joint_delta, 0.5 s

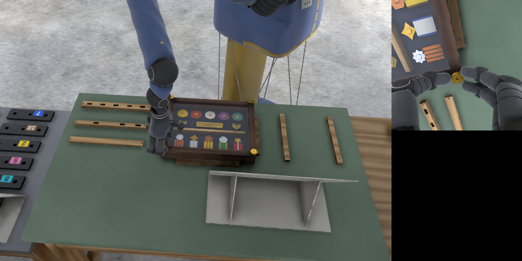R joints 55 131 -81 110 -66 14 140, 131 -896 66, 0 0 -100, 40 -92 0, 18, tips 0 -22 158, 15 16 161, -15 21 162. Torso joints 632. Base. Camera 735 -1365 1094, -43 46 -78, 72 69 1

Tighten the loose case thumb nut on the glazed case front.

R439509502505558521033507t500498500i500508499m500502499 T499
